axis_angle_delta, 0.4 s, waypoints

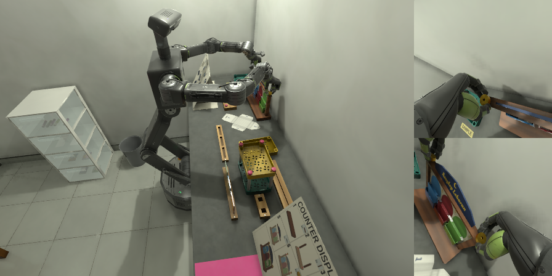R 618 -33 206, -1 0 -100, 87 48 -1, 21, tips 15 28 124, 24 64 125, 6 64 125, -10 40 62, -21 40 56. L 609 266 209, 0 -1 -100, -72 -70 0, 20, tips 16 -30 124, 24 -64 125, 6 -66 125, -10 -40 64, -21 -39 58. Base. Camera 188 -1118 925, 1 72 -69, 99 -9 -8

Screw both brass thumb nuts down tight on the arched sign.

right position: -0.1 0.2 0.0; rotation: -0.03 -0.01 -1.00 36.3; gripper: 0.5; thumb: 0.2 1.0 -0.2; index: -0.1 -0.7 -0.1; middle: 0.0 -0.5 -0.2; ring: 0.0 0.0 -0.4; little: 0.0 0.0 -0.3
left position: -0.1 0.2 0.0; rotation: 0.00 0.00 -1.00 36.3; gripper: 0.5; thumb: 0.0 -0.8 -0.2; index: 0.0 0.3 -0.1; middle: 0.0 0.5 -0.2; ring: 0.0 0.0 -0.4; little: 0.1 0.0 -0.3
base: 0.0 0.0 0.0
